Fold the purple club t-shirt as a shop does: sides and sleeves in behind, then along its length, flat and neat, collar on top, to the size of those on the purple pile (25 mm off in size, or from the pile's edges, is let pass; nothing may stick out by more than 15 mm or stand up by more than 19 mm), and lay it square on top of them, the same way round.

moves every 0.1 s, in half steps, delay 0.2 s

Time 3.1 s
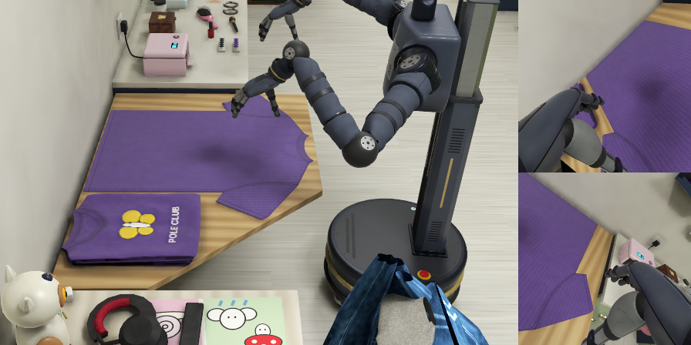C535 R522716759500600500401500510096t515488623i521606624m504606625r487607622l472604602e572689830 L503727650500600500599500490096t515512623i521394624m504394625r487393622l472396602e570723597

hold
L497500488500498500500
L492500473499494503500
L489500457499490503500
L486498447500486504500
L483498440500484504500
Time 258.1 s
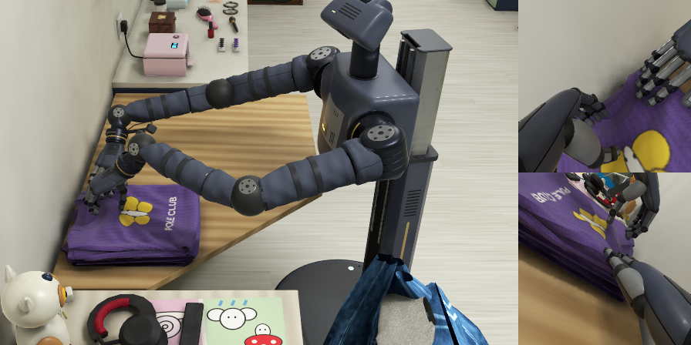C535 R400781626498597475491475403030t556604575i526643598m504656600r483645597l460623585e475728680 L405761583498600500600502502056t515488624i521418625m504417626r487421622l472416610e499721541

Ri501503494 L510472469501500502500
Ri501503493 L512474459499500503500
Ri501501497 L514474454499500503500
Ri500501498r500499501 L516476449500500504500
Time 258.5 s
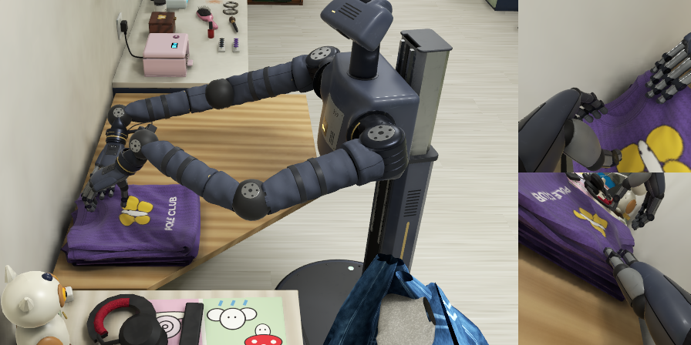C535 R400781626498597476491476403032t556604575i527646592m504656600r482646597l460623585e475728680 L407755576496600500600504502060t515490624i521416625m504416626r487415622l472413609e501719534

Ri500500502 L516478444e522490448
Ri500499503r500499501 L515482442501500502500e522492452
Ri500499503 L514484445501500502500e521498459
Ri499497505 L513490448501500502500e525500460
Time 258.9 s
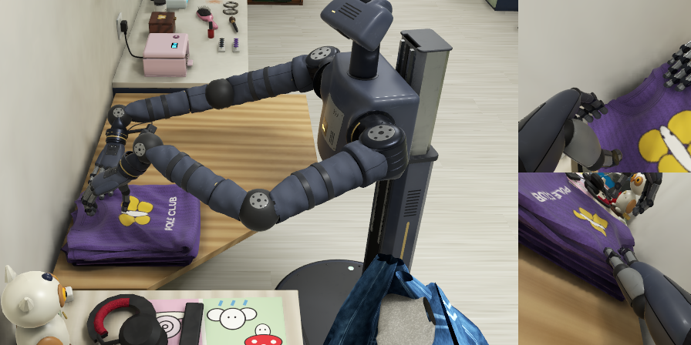C535 R400781626498597476491476403032t556604575i527646592m504656600r482645597l460623585e475728680 L410750565493600500600507502060t515490624i521416625m504416626r487415622l472413609e505718523

L511488448499500503500e523502465
R500500500 L512490450499500503500e523498465
Ri500498502 L512492450499500503500e524500467
Ri500498502 L512490450e523500469
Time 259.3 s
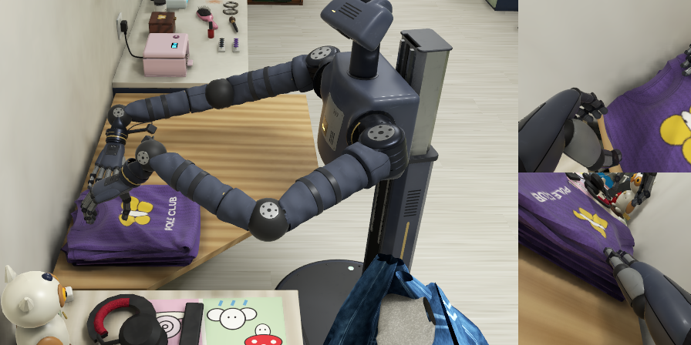C535 R401781626498597476491476403031t556604575i527644596m504656600r482645597l460623585e475728680 L413748553491600500600509502060t515490624i521416625m504416626r487415622l472413609e510718515

L510492451501500502500e524500471
L509492454502500504500
L509494454
Rr500499500 L508496456499500503500
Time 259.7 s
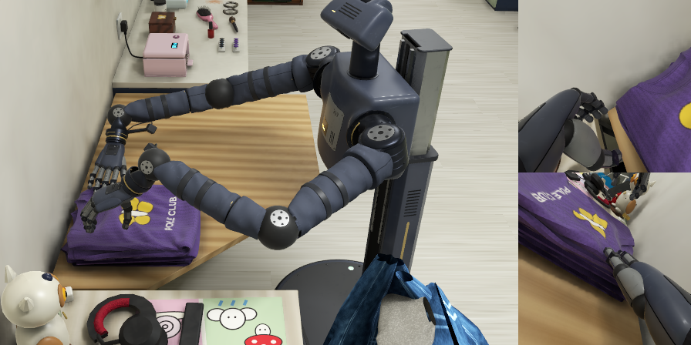C535 R400781626498597476491476403031t556604575i527644597m504656600r482645598l460623585e475728680 L415745543489599500599511502060t515490624i521416625m504416626r487415622l472413609e515718509

L507496459
L507498464
L507498464501500502500
L506498466
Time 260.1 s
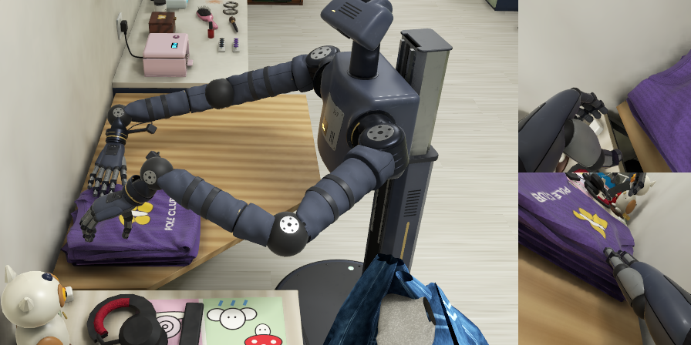C535 R400781626498597476491475403031t556604575i527644597m504656600r482644597l460623585e475728680 L417745534488599500599512502060t515490624i521416625m504416626r487415622l472413609e519718504

Rr500499501 L506498471499500503500
L504500476
L504500480
Rr500500502 L501500488
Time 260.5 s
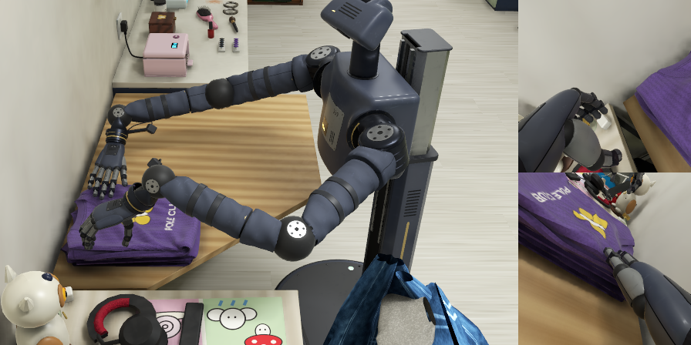C535 R401781626498597476491476403031t556604575i527644597m504656600r482644597l460623585e475728680 L418744527486599500599514502060t515490624i521416625m504416626r487415622l472413609e522719502

L500500496
Ri499498502r500499501
Rr500500499
hold
